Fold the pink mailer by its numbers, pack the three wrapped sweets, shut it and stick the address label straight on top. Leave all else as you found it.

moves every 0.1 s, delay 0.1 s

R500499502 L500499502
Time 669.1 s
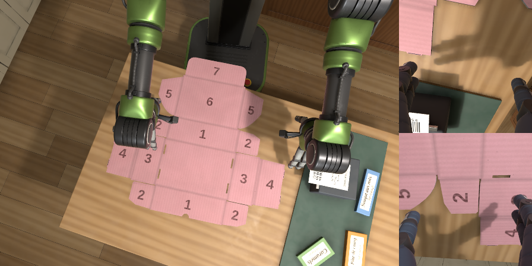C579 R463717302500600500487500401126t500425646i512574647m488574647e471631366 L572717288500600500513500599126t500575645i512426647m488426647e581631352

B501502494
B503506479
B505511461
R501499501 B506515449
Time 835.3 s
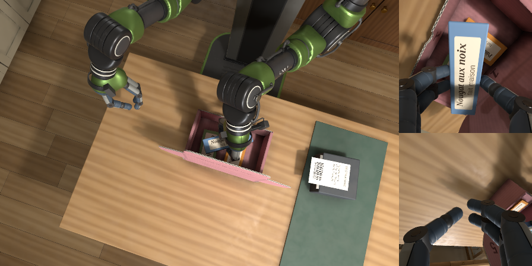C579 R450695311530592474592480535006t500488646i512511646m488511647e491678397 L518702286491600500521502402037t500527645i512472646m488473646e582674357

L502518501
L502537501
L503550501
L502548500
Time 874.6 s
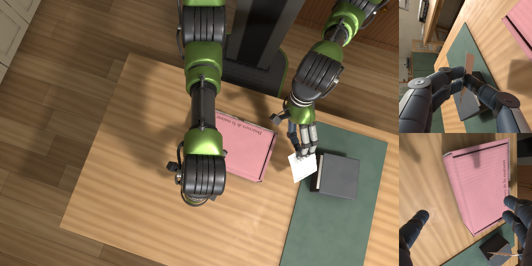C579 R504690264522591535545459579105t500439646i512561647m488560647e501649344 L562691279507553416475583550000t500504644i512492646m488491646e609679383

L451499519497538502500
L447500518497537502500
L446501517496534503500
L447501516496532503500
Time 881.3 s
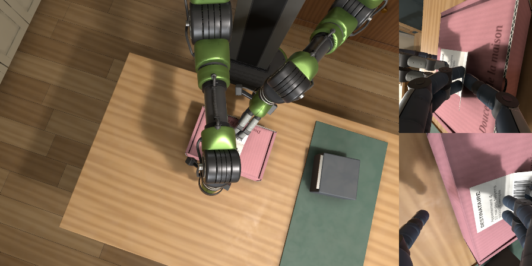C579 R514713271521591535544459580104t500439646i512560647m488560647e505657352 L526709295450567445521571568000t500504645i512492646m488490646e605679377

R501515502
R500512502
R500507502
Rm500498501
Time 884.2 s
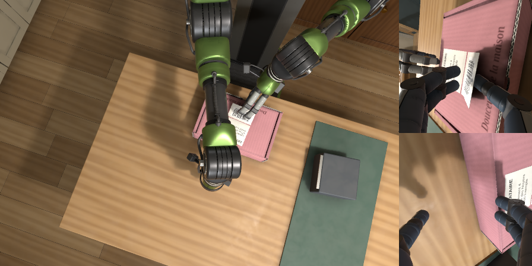C579 R515714274522591536544458579091t500439646i512546648m488547648e505660355 L531707310450567445521571568015t500517645i512485646m488484646e615678387

R507501519i500511499m500513499
R504506512i500514498m500513498
R502511506i500512498
R500514502
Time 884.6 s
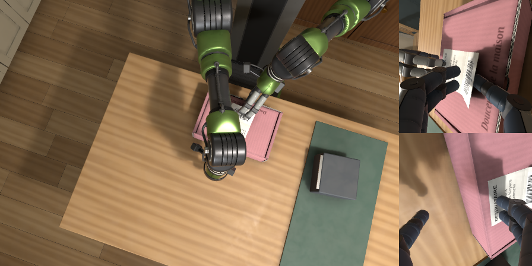C579 R517715279522591535545459580101t500439646i512556648m488558647e506663360 L532707310450567445521571568015t500516645i512485646m488484646e615678387

R500512501 L500500502
L502499506
L503499509
Rm500495502 L504498511
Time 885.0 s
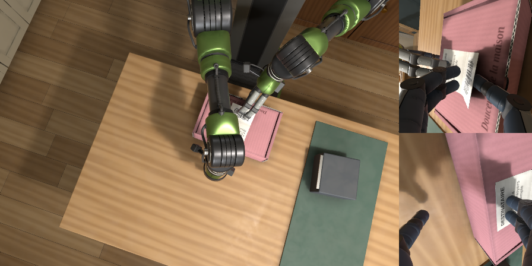C579 R517717279522591536544458579109t500438646i512564645m488565646e505663359 L532707310450567445521571568015t500516645i512485646m488484646e616678388

Ri500494502m500493502 L504498512
Ri500491503m500490502 L504498513
Ri500489503m500488502 L504498513
Ri500487504m500486503 L505498513
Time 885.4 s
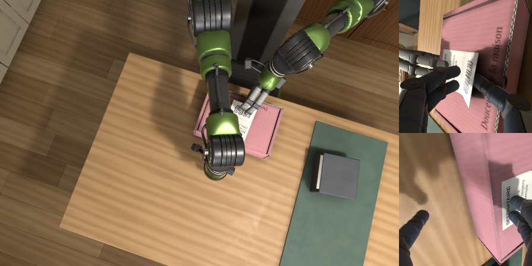C579 R517718280522590536544457579112t500438646i512568645m488568645e505663360 L533707314450567445521571567016t500517646i512485646m488484646e619678390

Ri500485504m500485503 L504498511
Ri500484503m500484503 L503498508
Ri500483503m500483503
Ri500482503m500483503
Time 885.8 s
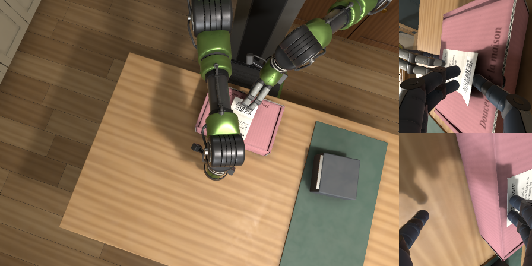C579 R517718280523590537544457579111t500439646i512567645m488566645e505663360 L534707316450567445521571567016t500517646i512485646m488484646e621677391

Ri500481503m500482503
Ri500480503m500482503 Lt500499499
Ri500481503m500482503
Ri500481503m500482503
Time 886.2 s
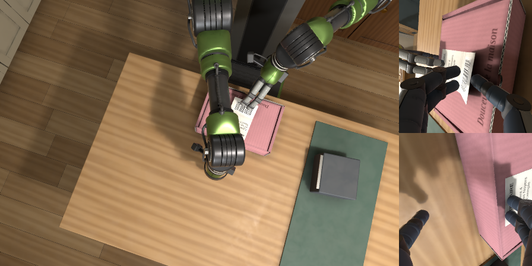C579 R518717280523590537544457579108t500439646i512564646m488563646e505663359 L534706317450567445521571567015t500516645i512485646m488484646e621677392

Ri500481503 L499501499
Ri500480502 L500501499
Rm500482502 Lt500501500
Ri500480502
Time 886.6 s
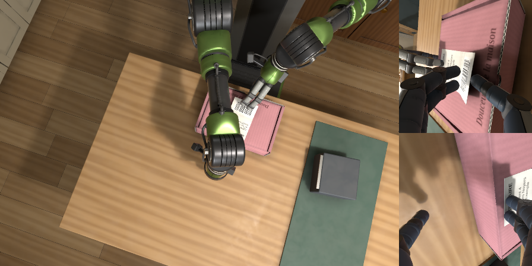C579 R518717280523590537544457579107t500438646i512563646m488562646e505662359 L534707317450567445521571568014t500516645i512485646m488484646e621677391

Ri500480502m500482502
Ri500480502
Rm500482503 Lt500497500i500502500m500503500
Ri500480503 L502499507t500496500i500504500m500505500
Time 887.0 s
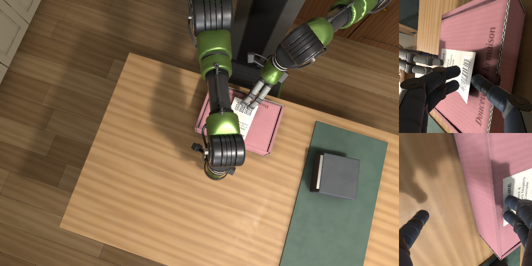C579 R518717280523590537544456579106t500439646i512562646m488561646e505662359 L534707317450567445521571568015t500517645i512485646m488484646e621677392

Ri500479503 L505496514t500496500m500504500
L506487517501501497500t500499500i500501500m500501500
Rm500481502 L505479513501501494500t500493497i500504498m500505498
Ri500479502 L498481497501501494500t500499500i500500501m500501500
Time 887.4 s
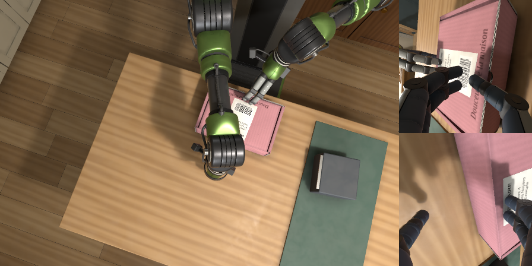C579 R518717280523590537544456579106t500438646i512562646m488561647e505662359 L536705321451568445522570568008t500513645i512488646m488488647e623677393

L491491479t500495498i500503499m500505498
L487499468t500493497i500506498m500506498
L487503467t500502502i500500501m500499501
L489505472t500501501i500500501m500499501
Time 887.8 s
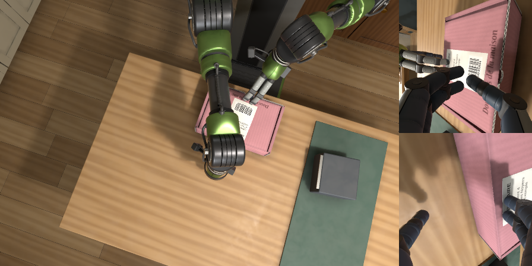C579 R518717280523590537544456579105t500438646i512561647m488561647e505662359 L534701317454571446526569568000t500508643i512490645m488492645e616678388

Ri500479502 L491507476t500506503i500497502m500495502
L492510480t500503501m500497501
L493513483
L495515488
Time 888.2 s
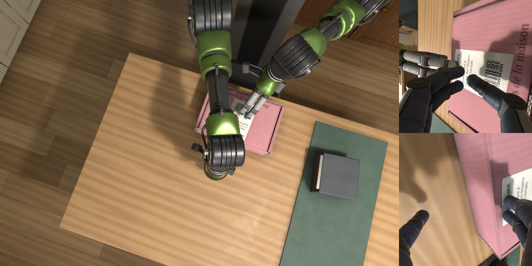C579 R518717280523590537544456578105t500438646i512561647m488560647e505662359 L531704307454571446526568568005t500512645i512490646m488490646e609679382

L497515493
L498515497
L499514498
L500511499
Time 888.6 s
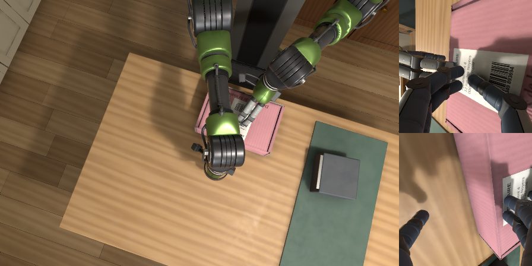C579 R518717280523590537544456579104t500438646i512560647m488560647e505662359 L530709304454571446526569568003t500509644i512490647m488489647e609679381

Rm500483502 L500508500t500505502
Rm500484502 L501506503t500509504
L503505506t500511505
Ri500481502 L504504510t500513505
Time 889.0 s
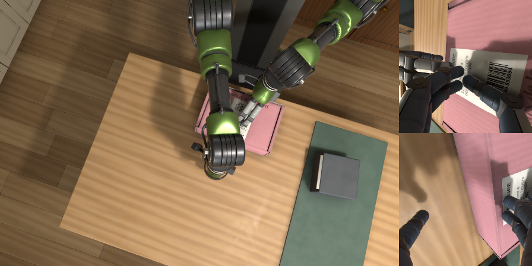C579 R518717280523590537544456578104t500439646i512560647m488560647e505662359 L530710304454570446526569568000t500504642i512490647m488489647e610679382

Rm500484502 L506504514t500515506
Rm500484502 L506504515t500517506
L506504515t500518506
L505504514t500519506
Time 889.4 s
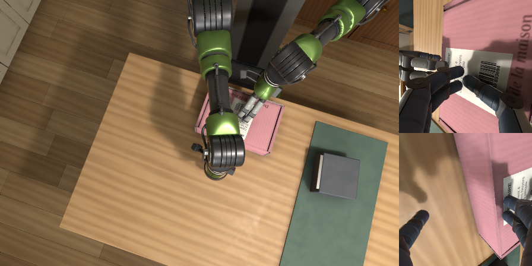C579 R518717280523590537544456579104t500438646i512560647m488560647e505662359 L531710309454570446526569568000t500505643i512490647m488489647e613679385

L505504514t500520506
L506505514t500521506
Rm500485502 L506505514t500522506
Ri500481502 L505506511t500522506
